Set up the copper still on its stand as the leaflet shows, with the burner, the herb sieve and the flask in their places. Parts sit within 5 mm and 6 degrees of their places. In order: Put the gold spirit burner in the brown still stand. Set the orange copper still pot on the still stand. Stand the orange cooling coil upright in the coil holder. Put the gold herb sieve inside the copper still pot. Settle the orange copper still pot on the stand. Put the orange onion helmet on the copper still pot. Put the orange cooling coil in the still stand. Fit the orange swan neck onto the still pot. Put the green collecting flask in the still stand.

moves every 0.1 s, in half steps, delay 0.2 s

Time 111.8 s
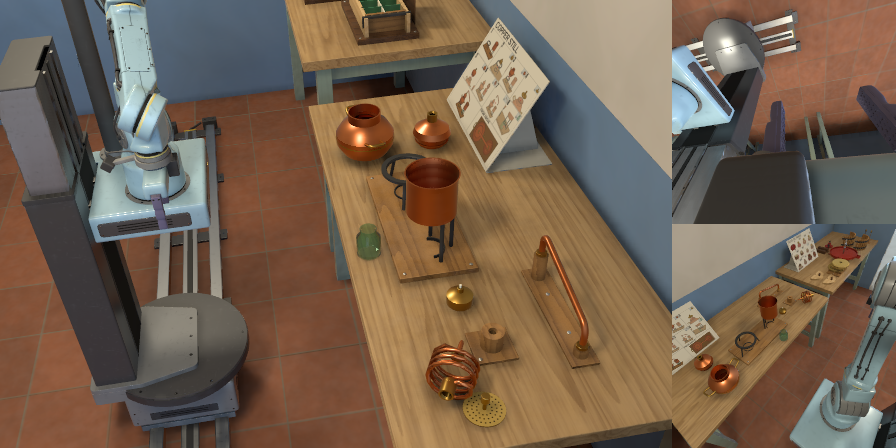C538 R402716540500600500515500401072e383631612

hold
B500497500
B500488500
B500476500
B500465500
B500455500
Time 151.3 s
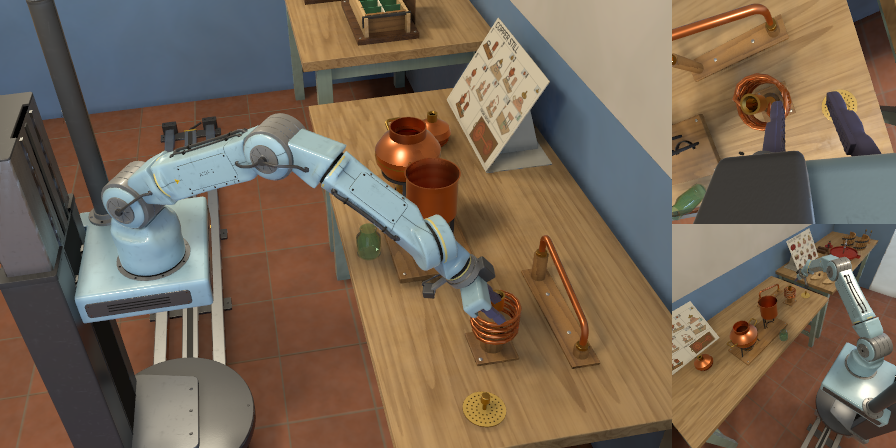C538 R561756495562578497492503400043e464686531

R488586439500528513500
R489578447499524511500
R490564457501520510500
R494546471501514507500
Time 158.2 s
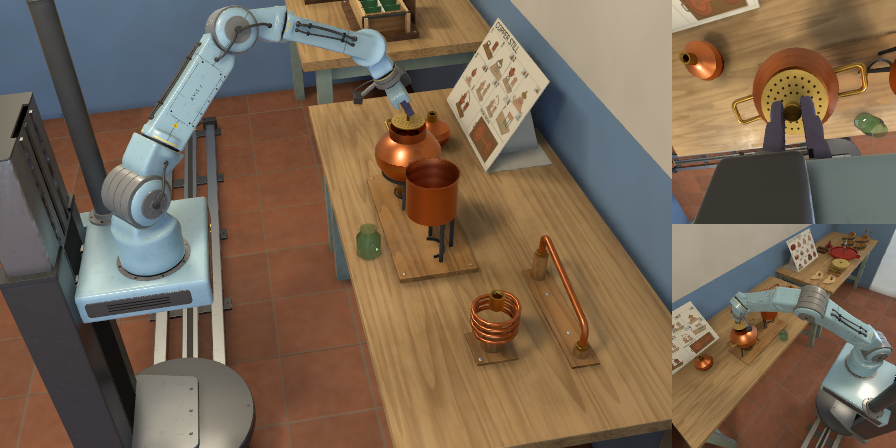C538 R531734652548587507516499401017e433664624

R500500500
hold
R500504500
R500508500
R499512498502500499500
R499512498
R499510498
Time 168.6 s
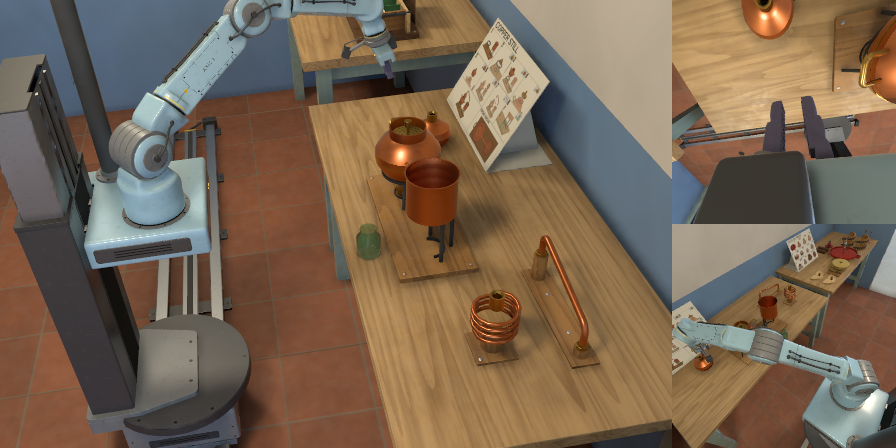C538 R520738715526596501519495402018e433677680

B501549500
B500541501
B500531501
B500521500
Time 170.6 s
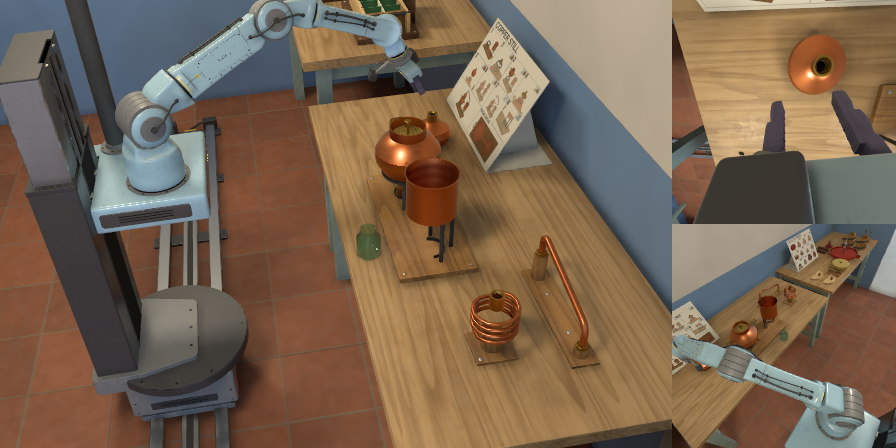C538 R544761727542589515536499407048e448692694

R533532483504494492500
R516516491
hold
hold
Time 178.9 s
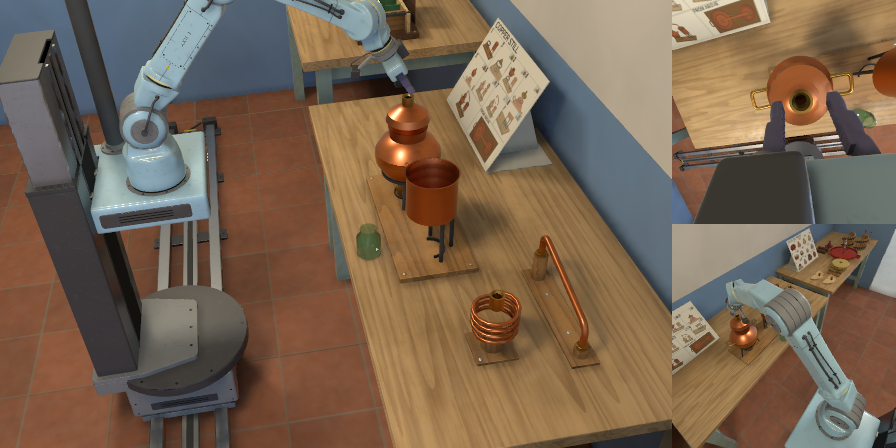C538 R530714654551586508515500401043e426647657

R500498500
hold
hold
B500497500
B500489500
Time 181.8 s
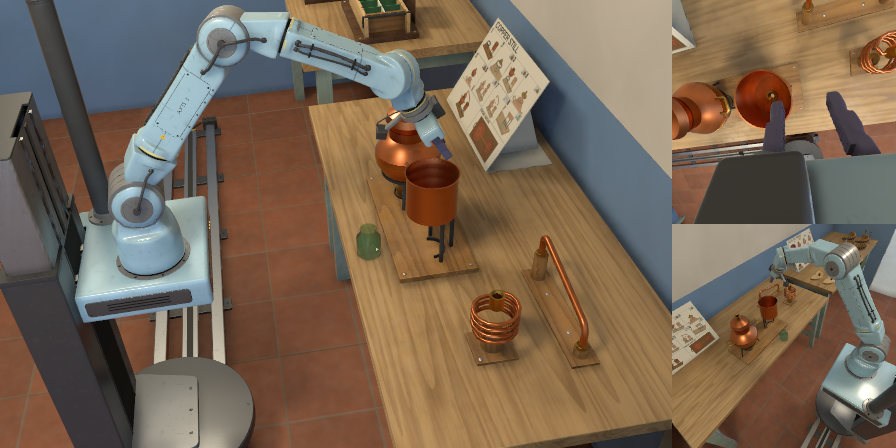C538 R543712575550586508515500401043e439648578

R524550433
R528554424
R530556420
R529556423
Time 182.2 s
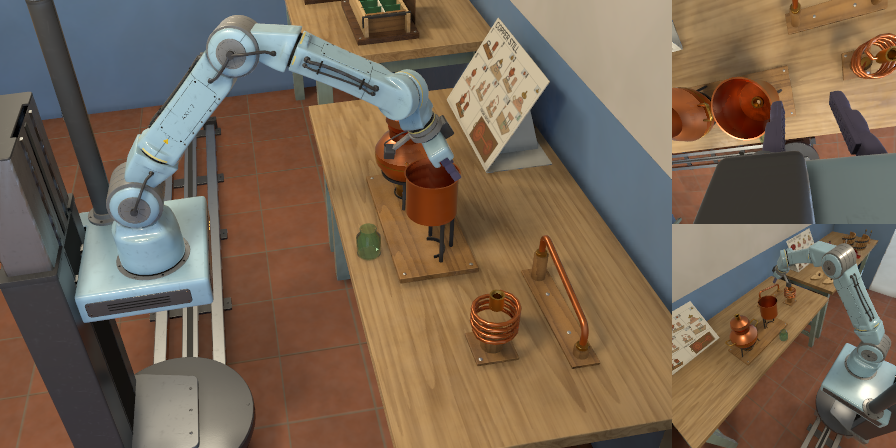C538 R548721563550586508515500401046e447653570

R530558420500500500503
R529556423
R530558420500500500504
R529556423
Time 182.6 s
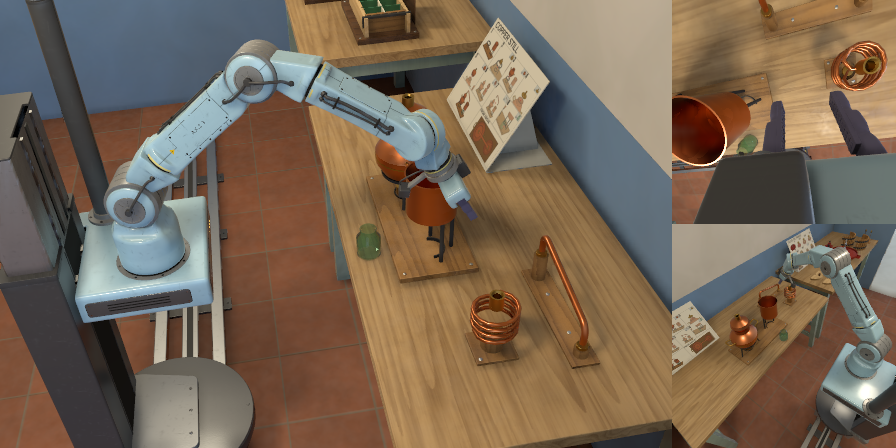C538 R554734546550586508515500401048e456663558

R528556424
R528554424
R526550428
R520540446
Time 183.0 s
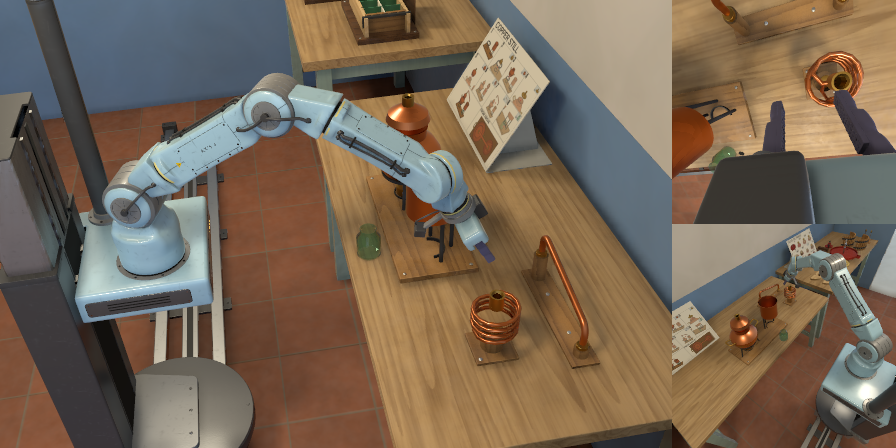C538 R561746529550586508515500401050e463676547

R514526464
R507512481
R502504493
hold
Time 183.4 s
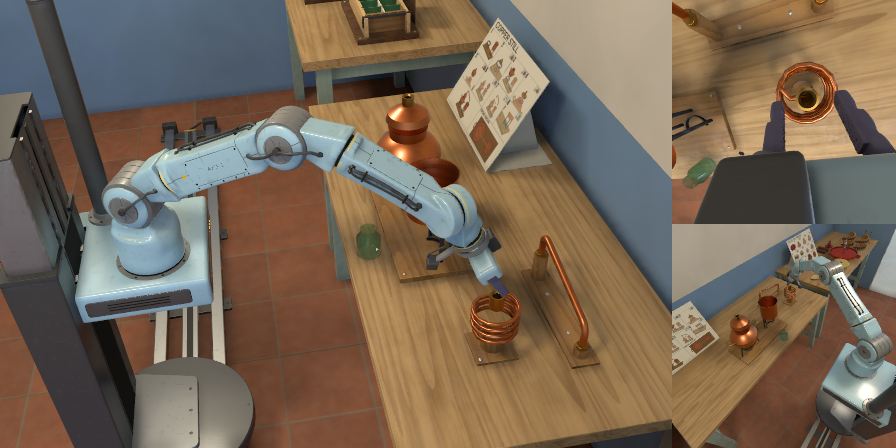C538 R565754518550586508515500401050e467685541

hold
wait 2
R501500502
hold
hold
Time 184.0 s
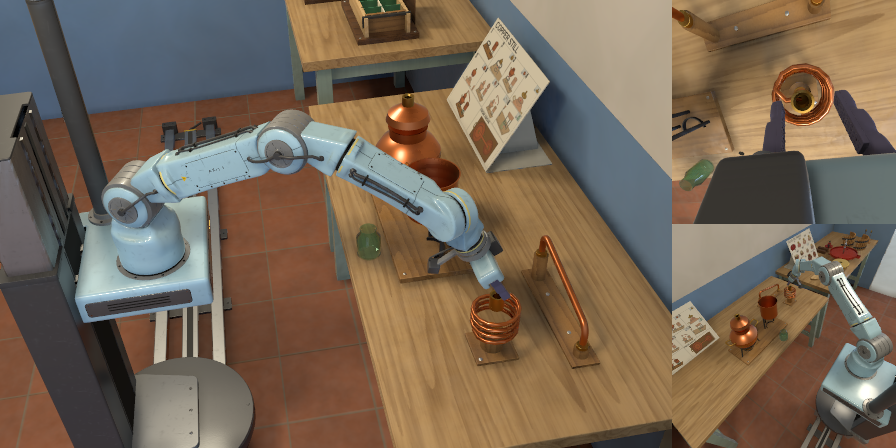C538 R565754518550586508515500401050e467685541

hold
R500518500
R499534498
R499542496
R499538496500502500500
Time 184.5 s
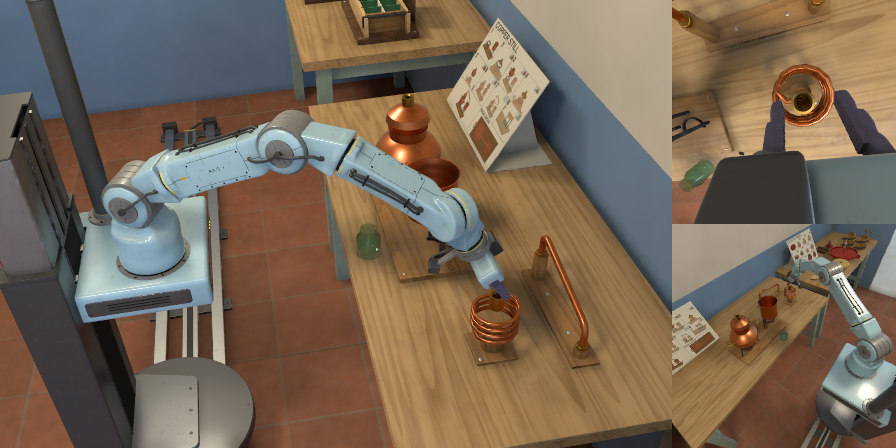C538 R565757518550586508515500401050e467686541

R499532496
R500522494
hold
hold
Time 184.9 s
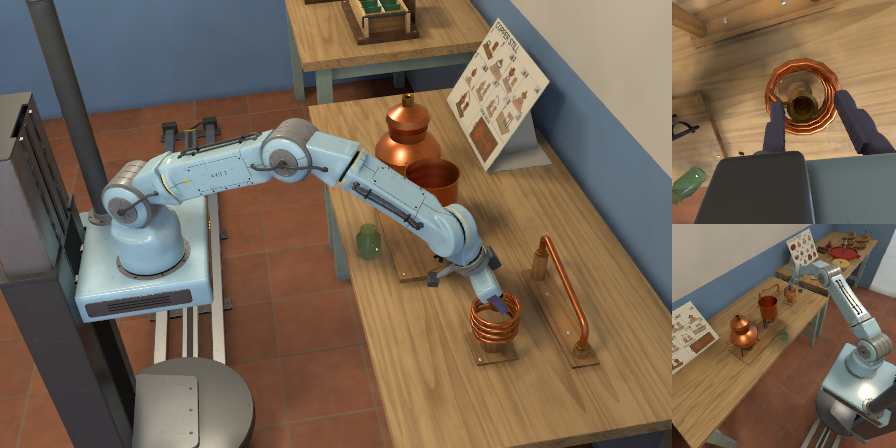C538 R565764517550586507515500401050e468689539

R500500500498500501470
hold
hold
hold
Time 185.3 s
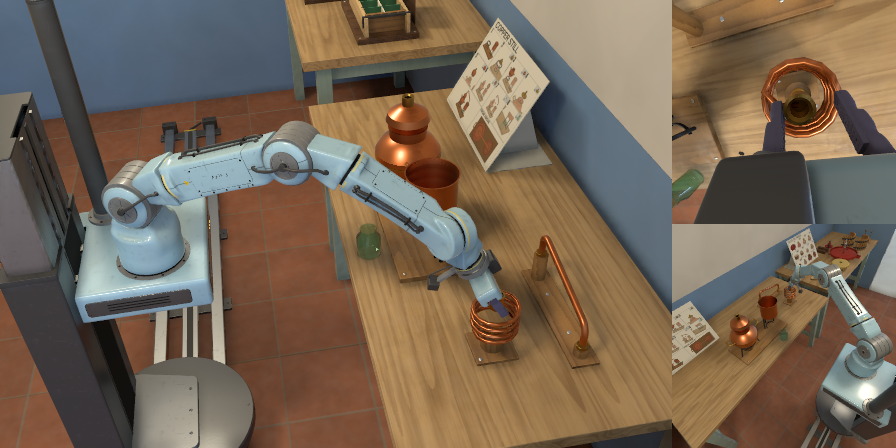C538 R565765517549587507514500401045e469690540

hold
hold
hold
hold
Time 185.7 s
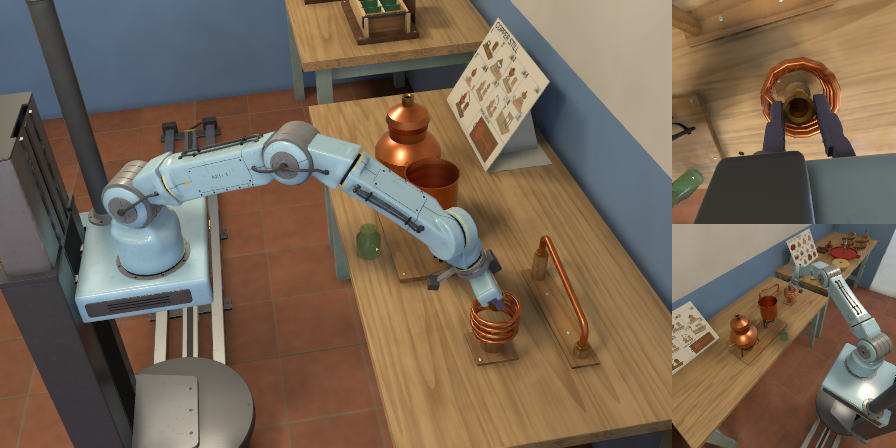C538 R565765517549587507514500401029e469690540

R500476500
R500450500
R500418503499498498500
R498402507500496500500
R491400526500488500500
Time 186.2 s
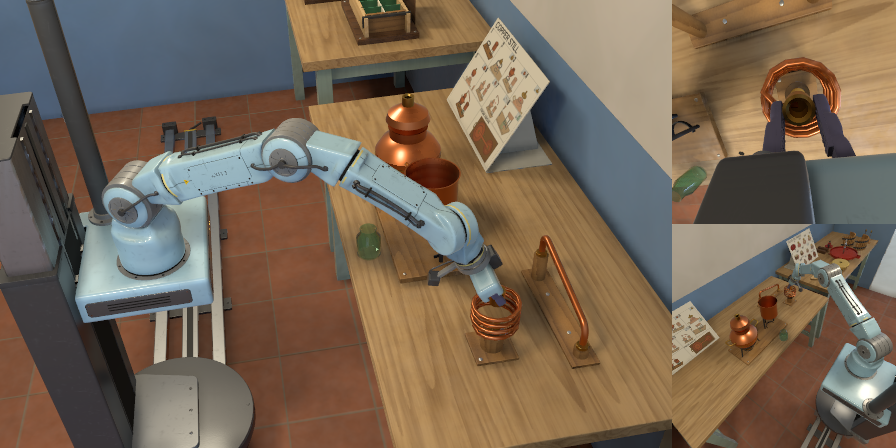C538 R565758517549587507515500401029e467685541

R485406547500478500500
R479408562500472500500e472444523
R477412563500470500500e472450523
R476414565502470499500e473454520
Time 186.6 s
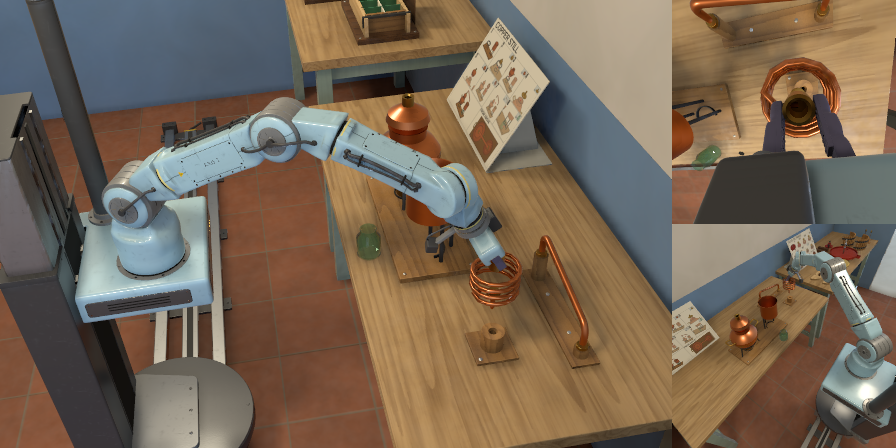C538 R562736524548587513526500403029e461674544

R476416565502470499500e473460518
R476416567500468500500e476464518
R476416567500468500500
R474420572500468500500
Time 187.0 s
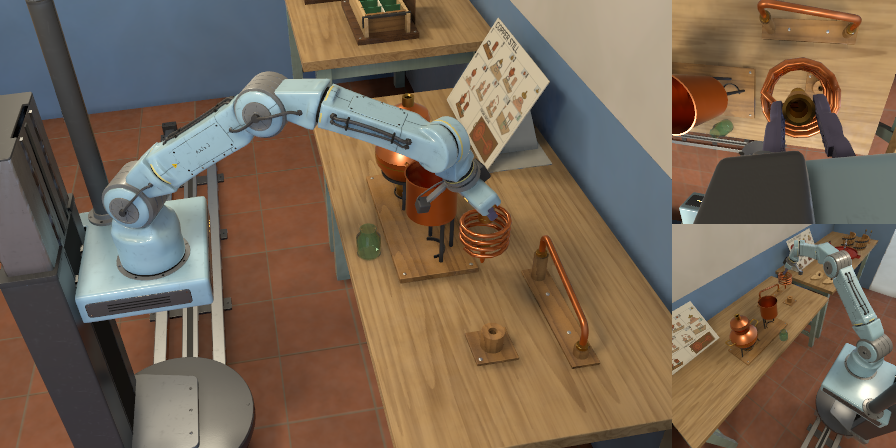C538 R557718538544586524547500412029e455665549

R471424577500468500500
R468436587500468500500
R466452591500468500500
R464472598500466500500
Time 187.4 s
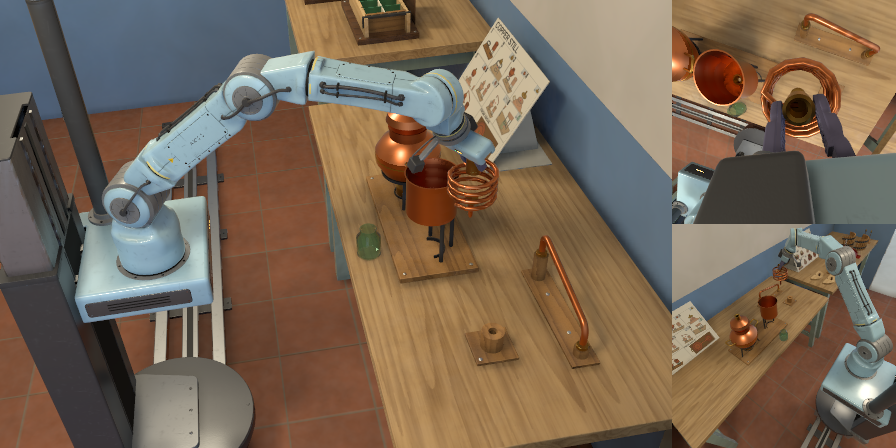C538 R551701554537587533567500425029e451659554

R461494600500468500500
R461516600500468500500
R463532596500468500500
R469554578500472500500
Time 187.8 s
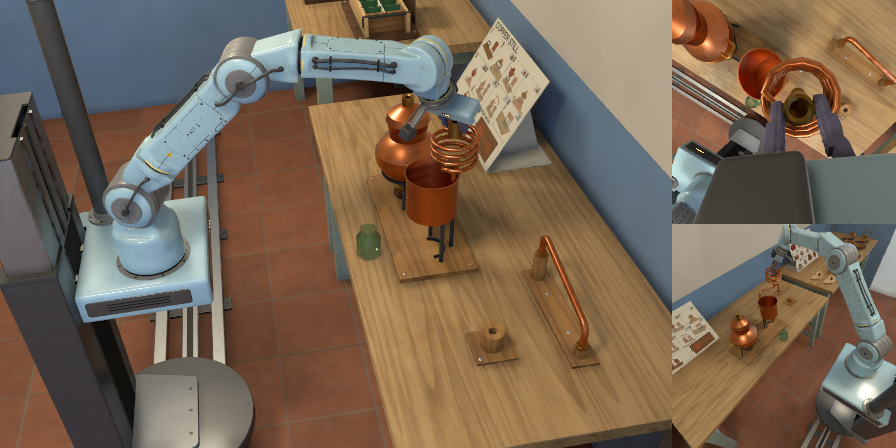C538 R543697576528587541583500444029e446653560

R475568557500476500500
R484564534500484500500
R493550516
R497526505502498499500
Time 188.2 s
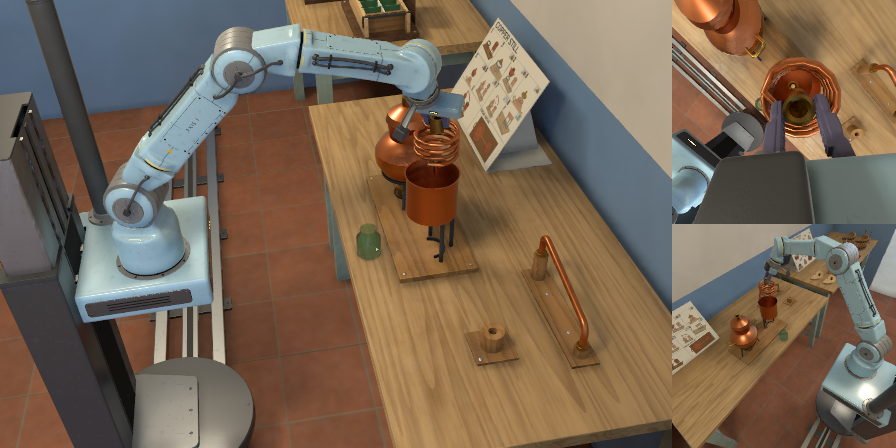C538 R537709591519587546592500462029e446653563

hold
hold
hold
R502510496498500501500
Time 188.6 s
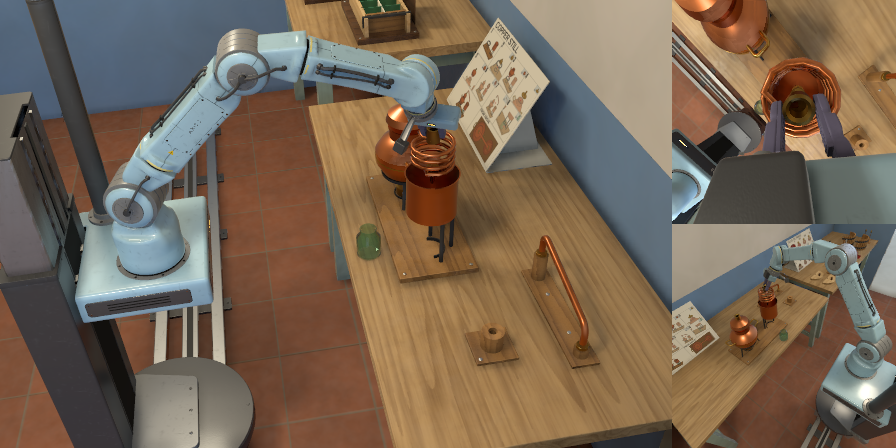C538 R536714593519586547593500463029e447654562

R502524496498502501500
R502534499
R500536500
R499538498
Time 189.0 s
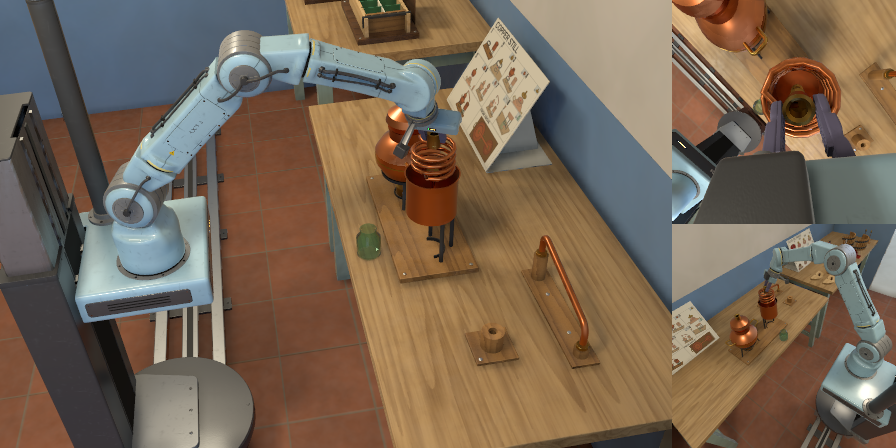C538 R537719592518587546593500462029e448655562

R499540498
R500540500
R500538500
R500538500
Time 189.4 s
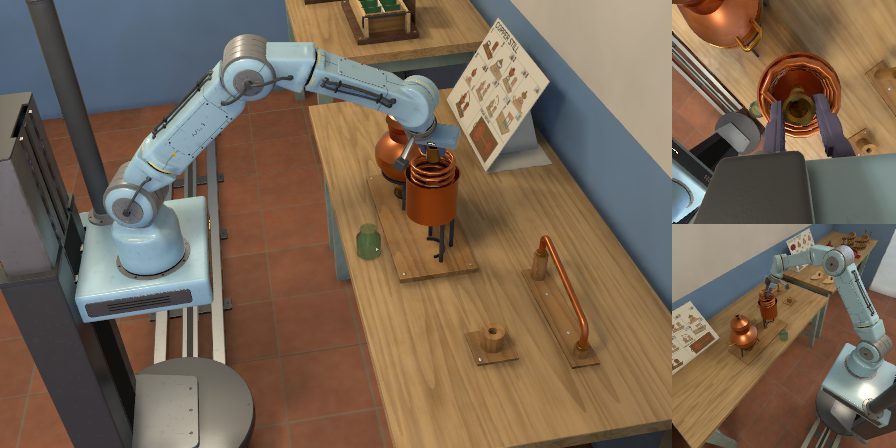C538 R537728592519587546593500462029e450657562

R499532498
R500526500
R500516500
R500512500
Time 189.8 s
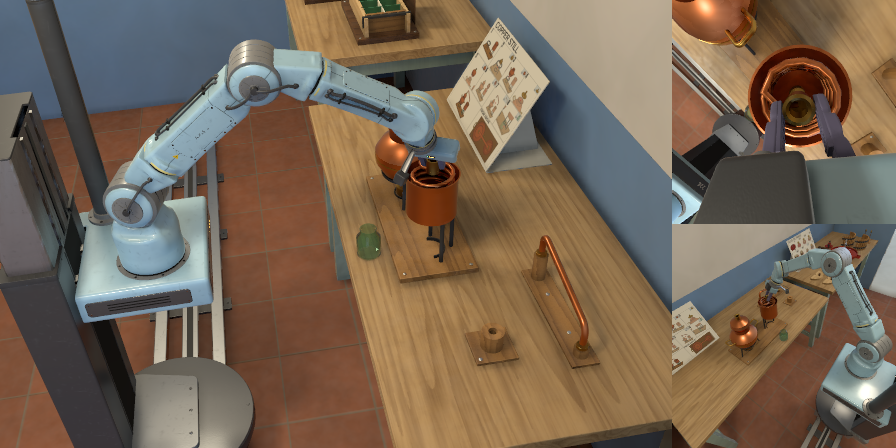C538 R537735592519587546593500462029e452659561

R499512498
R499512498
R500510500
R500506500
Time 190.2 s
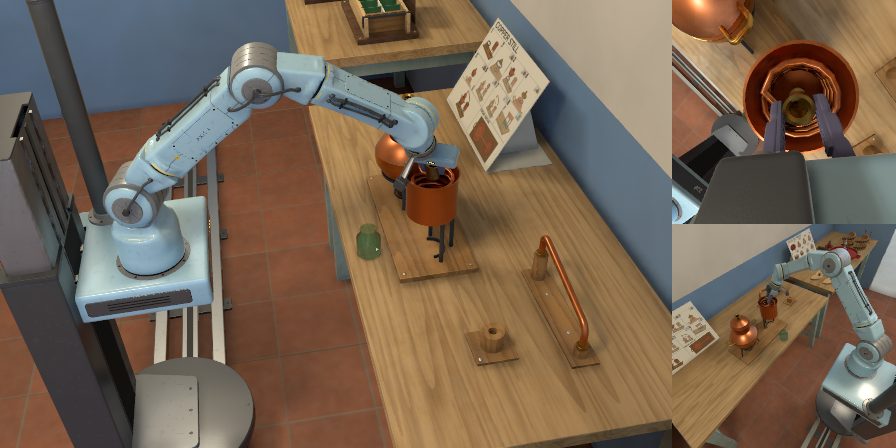C538 R537738592519587546593500462029e453660560

hold
R500500500
hold
R500502500500500500513
hold
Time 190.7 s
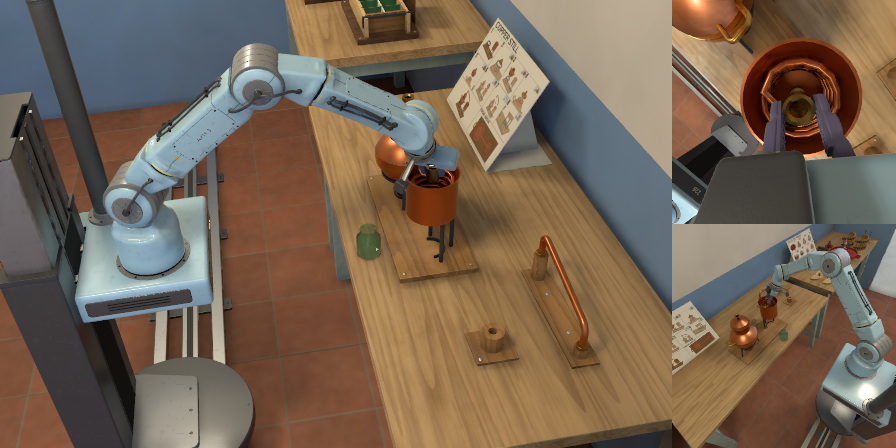C538 R537739592519587546593500462029e453660560

hold
R500500500
hold
R497498503
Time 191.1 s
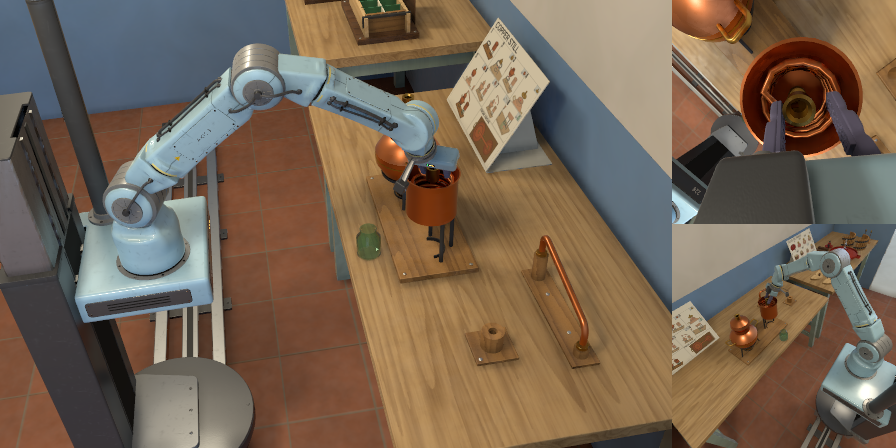C538 R537739592519587546593500462042e454660560

R493496504
hold
hold
hold
R502476499
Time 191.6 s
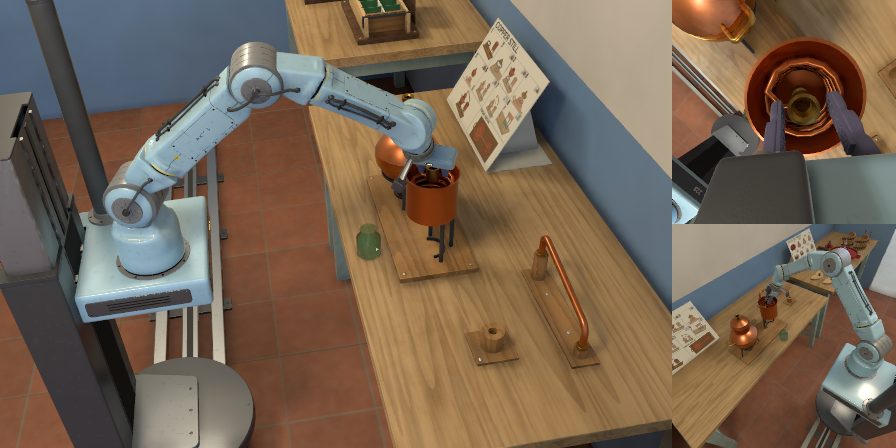C538 R536739592519587546593500462042e453659560

R505454496499500498500
R523448481494500490500
R546456464490502482500
R564474452487504475500
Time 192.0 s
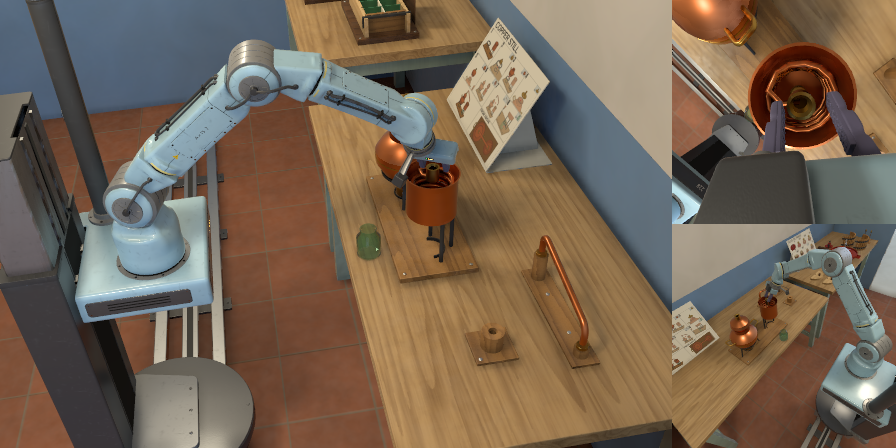C538 R536732592520587545593498462042e451657561

R572494445486504470500
R573510444484504469500
R573516441483504467497e522524495
R567522446483504467500
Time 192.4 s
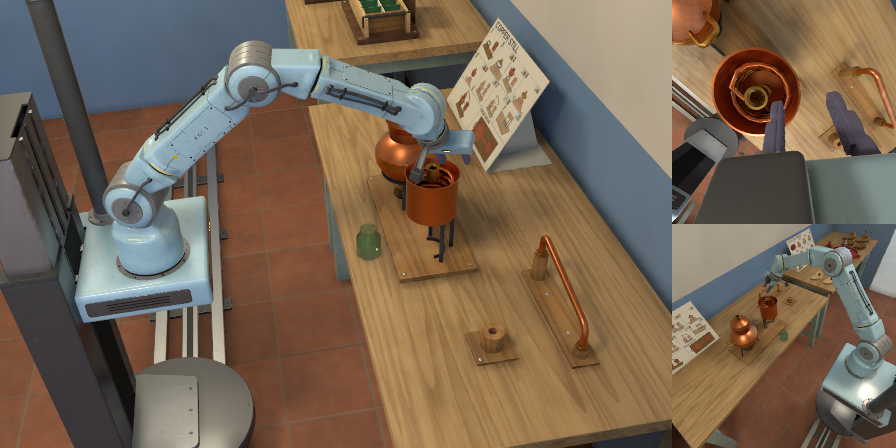C538 R550728581538585536589477461042e454661559

R565530450483504467500
R561542451483506467500
R558548454485506466500
R553554458485504466500
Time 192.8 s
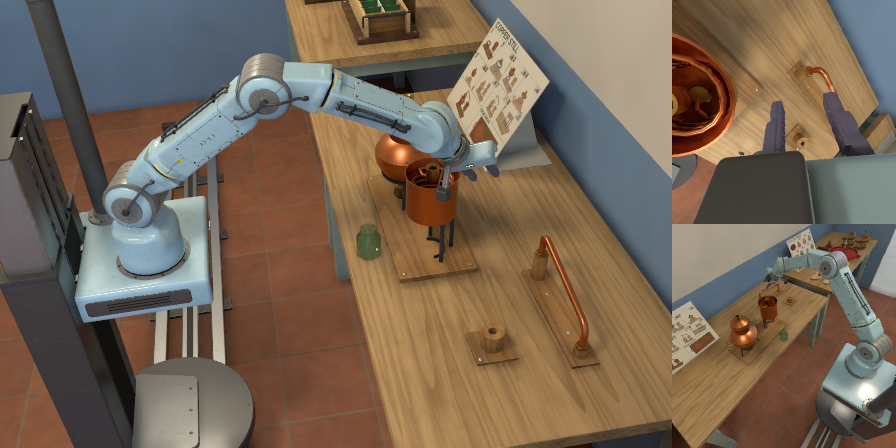C538 R565733570558578524580452464040e459667557

R550560460483504467500
R547562463484504469500
R547566463485504466497
R547568463485506466500
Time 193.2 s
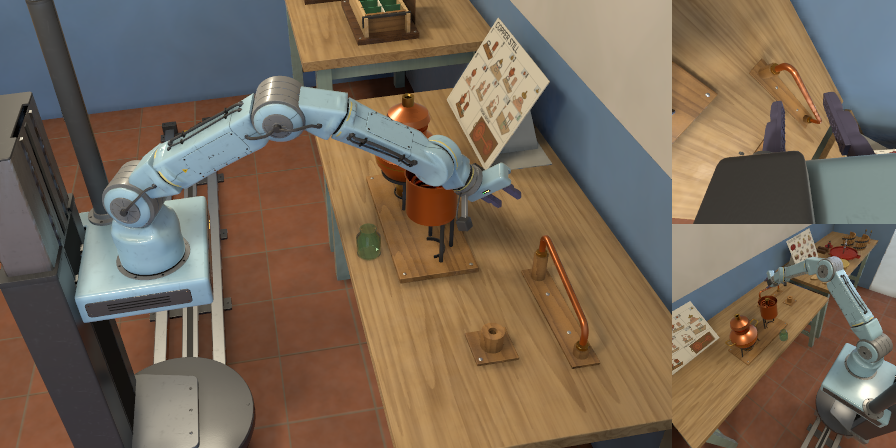C538 R576745561576564514565430469039e465678550

R546566464483506467500
R544566466483504467500
R541562465486504470500
R534552472489504475500
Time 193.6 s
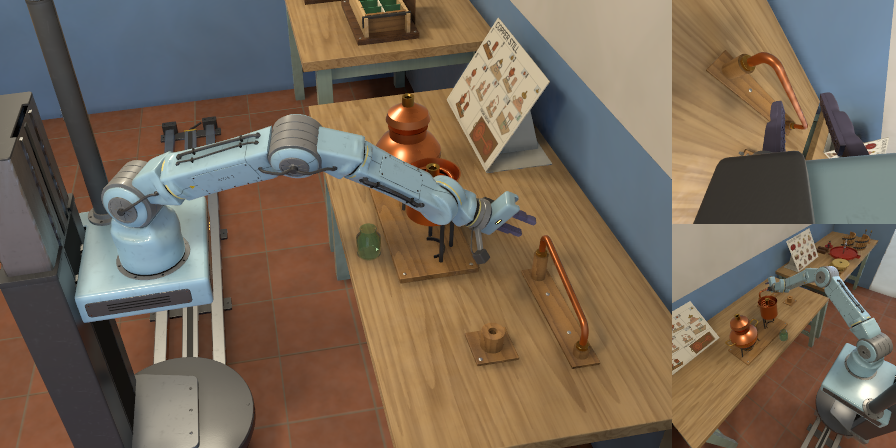C538 R587759553589545504545414477036e472697541

R526538481492502481500
R512520490495500488500
hold
R500498500
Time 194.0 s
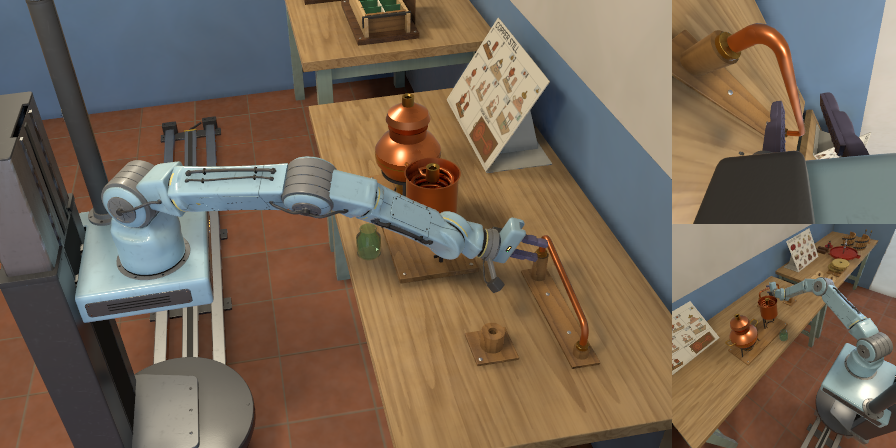C538 R593769547595530499530406483037e475712538

hold
R503502500
R516506500
R533510499
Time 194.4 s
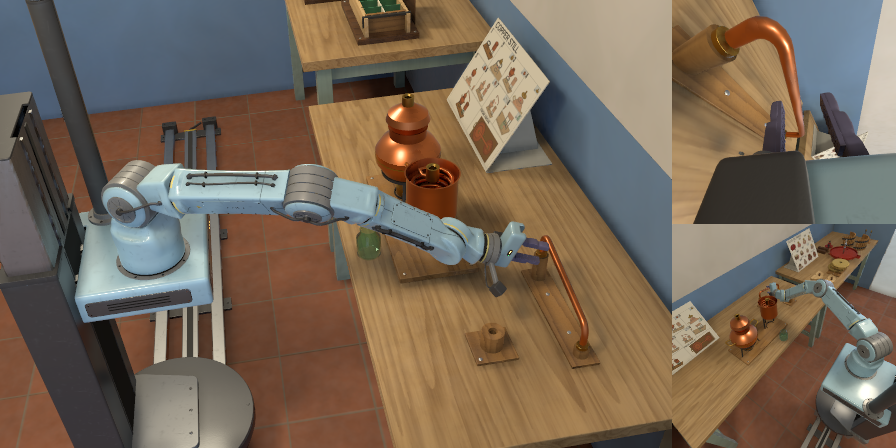C538 R593769547596529499529406483037e475713538

R541512499
R540508498500502500500
R533504499
R520500499
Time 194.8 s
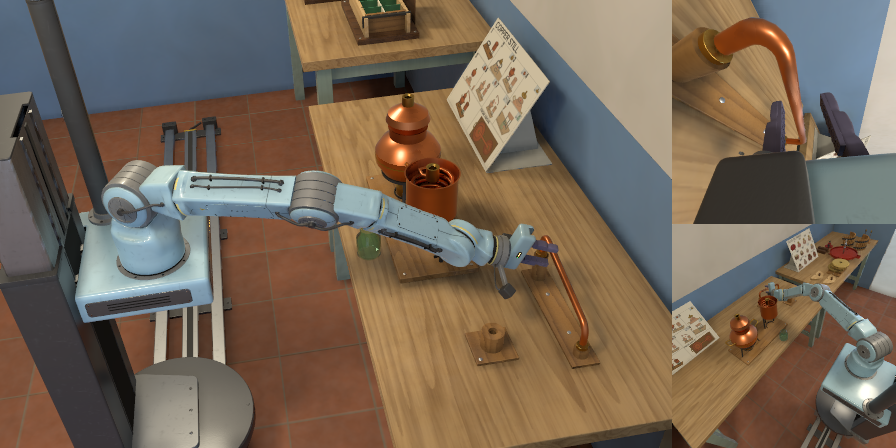C538 R600771547596529499529406483037e478723544

R509498498
hold
hold
R500498500500500500471
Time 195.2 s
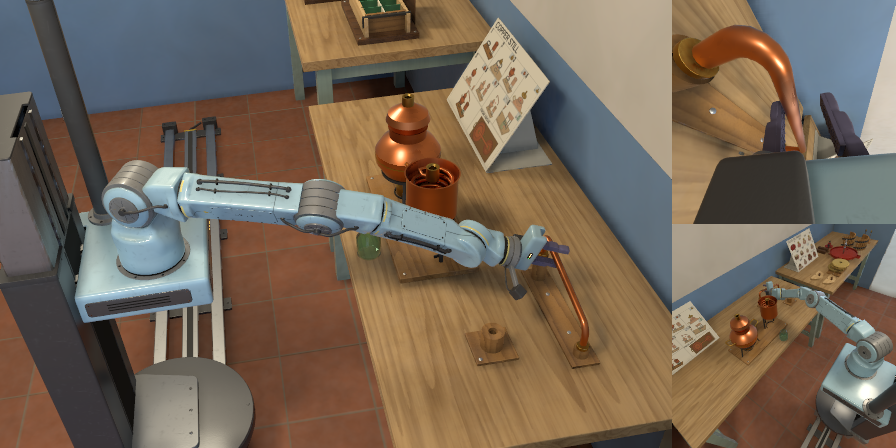C538 R604771547596530498529406483037e479728547

hold
hold
hold
hold
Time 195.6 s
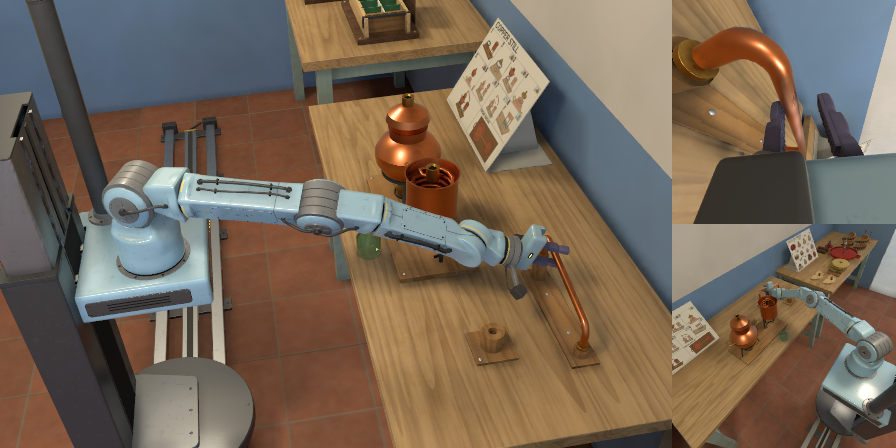C538 R604771547595530498529406483023e479728547

hold
hold
hold
R499476498
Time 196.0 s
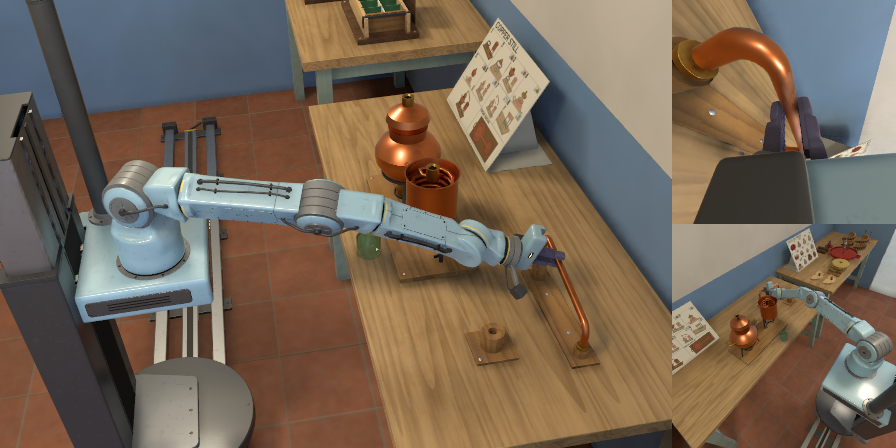C538 R604771547596530498529406483014e479728547

R497448500
R484420509
R467412520e481382487
R451408528
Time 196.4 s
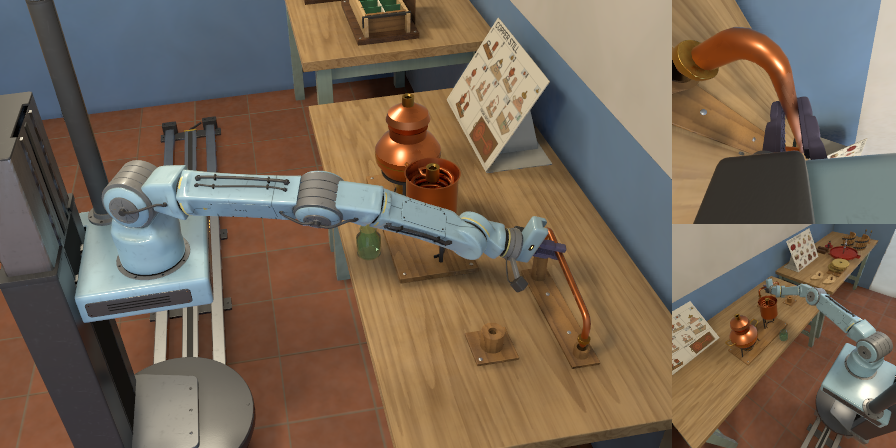C538 R603762547596529499529406483014e478717547

R437416534
R434418540
R433416541
R435420547
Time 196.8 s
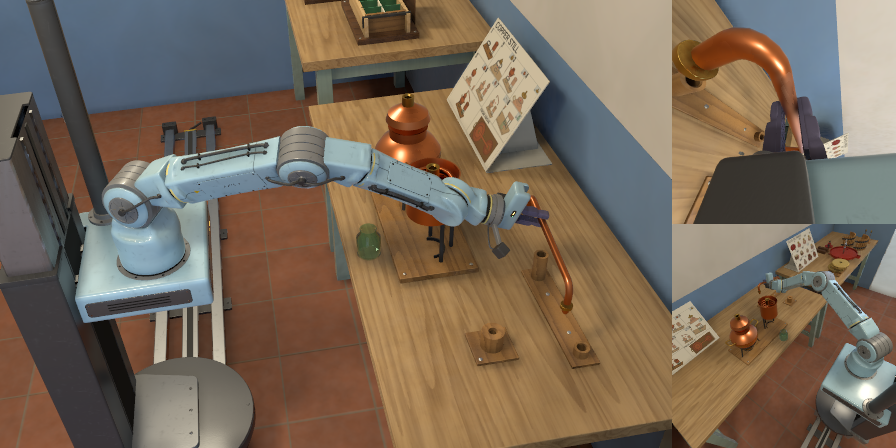C538 R591743554596529498529406483014e470690546

R434426552e451408526
R435434560
R434438568
R438446578
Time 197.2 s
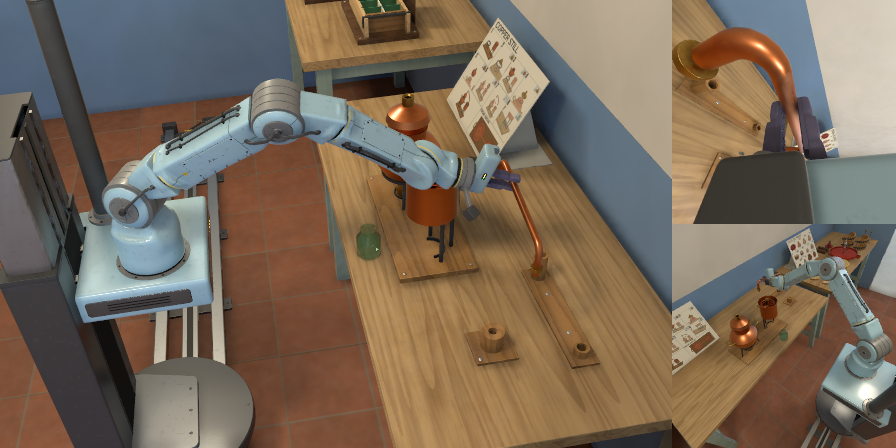C538 R576727565596529498529406482014e459669552

R442452583
R444460589
R445464593e461460556
R445470596
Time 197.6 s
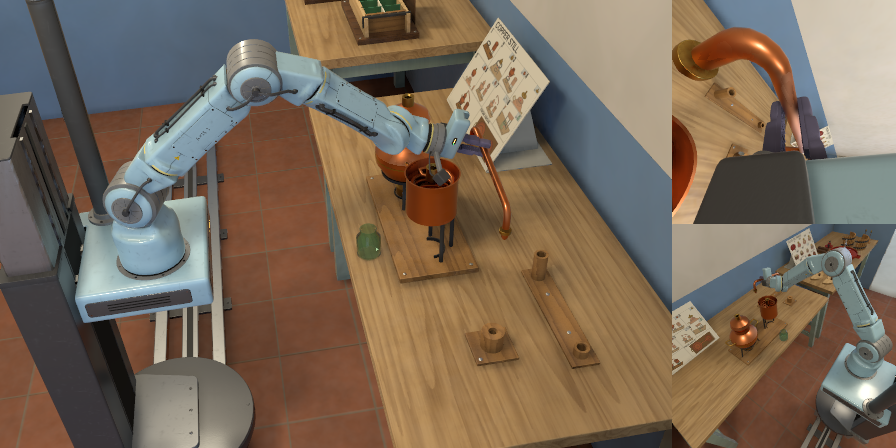C538 R563716582596529499529406482014e449656564

R446472595
R446470597
R448470596e463478552
R448470593e465480545
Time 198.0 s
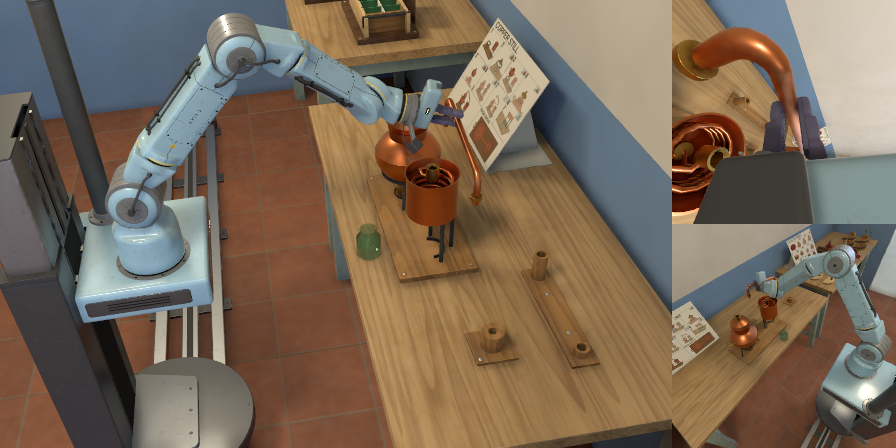C538 R551710603596529499529406482014e441649576

R446470595e466482544
R447476592
R453486584
R469506557
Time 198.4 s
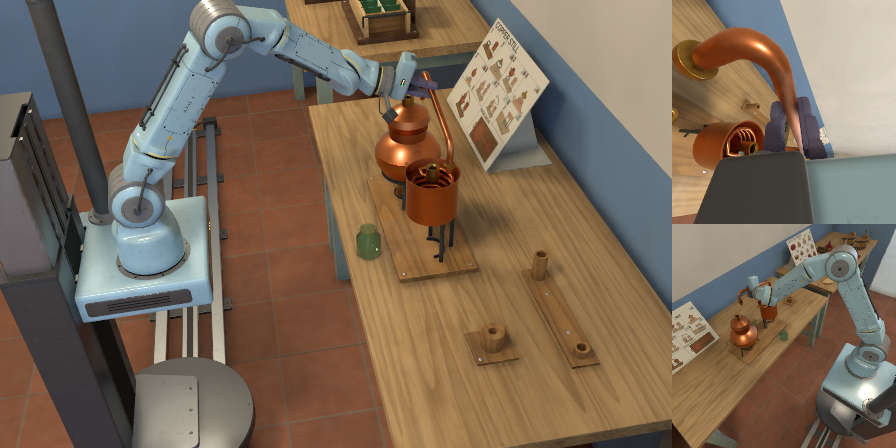C538 R539704624596530499529406482014e433645586

R483526530
R495524509
hold
hold
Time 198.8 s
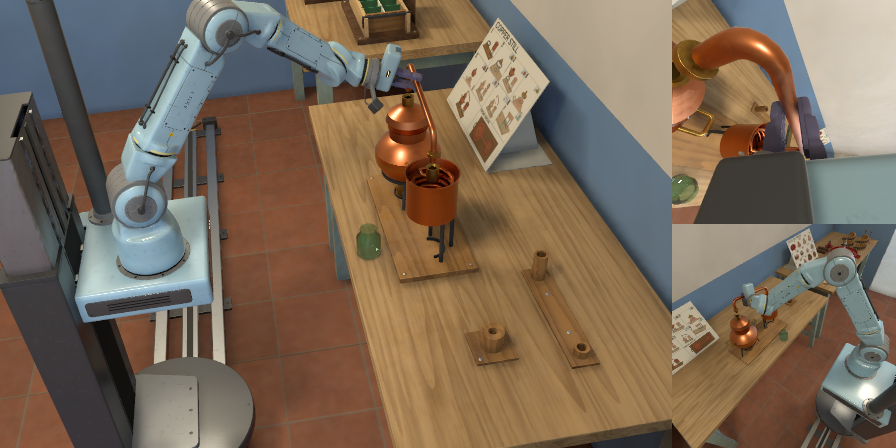C538 R535707632595530499529406482014e433646591

hold
R500500500
R500504500499500498500
R501508502
R501510502
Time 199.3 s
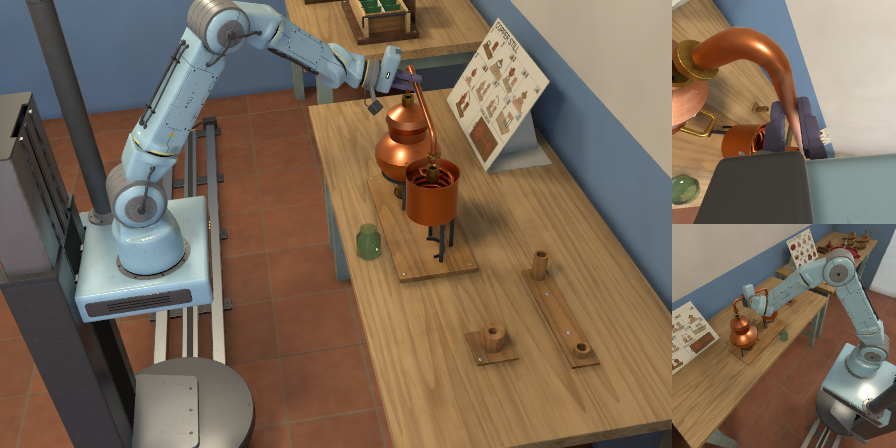C538 R535707632596529499529406483014e433646591

R498510501
R498510501497500500500
R501512502
R501512502
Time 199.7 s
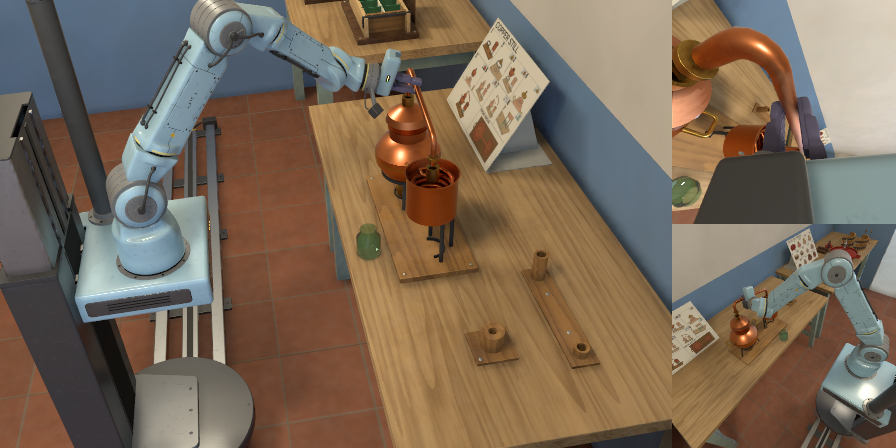C538 R535710632596529498528406483014e434647592

R500512500
R498510501
R500510500
R500510500
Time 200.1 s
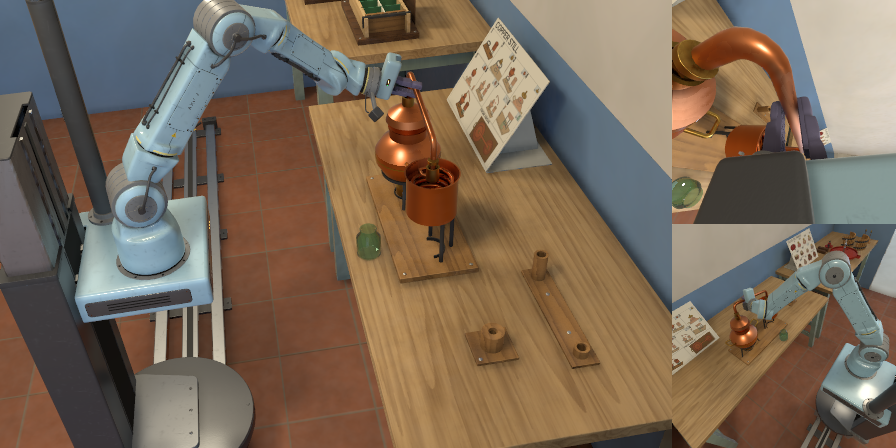C538 R535712632596529498529406483014e435648592

R499510498
hold
hold
hold
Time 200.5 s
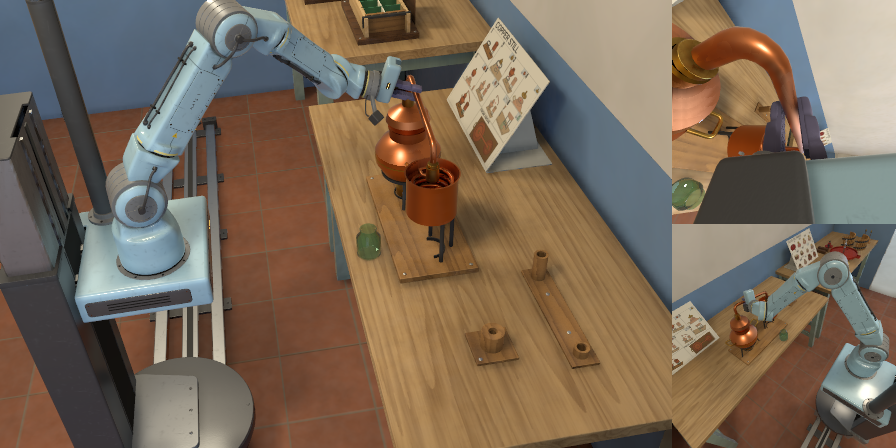C538 R535714632596529498528406483014e436649593

R500502500500498500514
hold
hold
hold
R500500500
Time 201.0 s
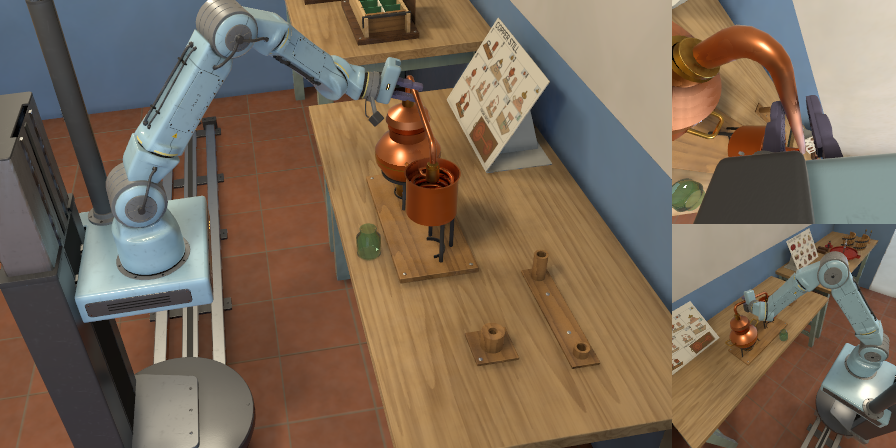C538 R535714632596529499528406483028e436649592

R498504501
R494506502
hold
hold
hold
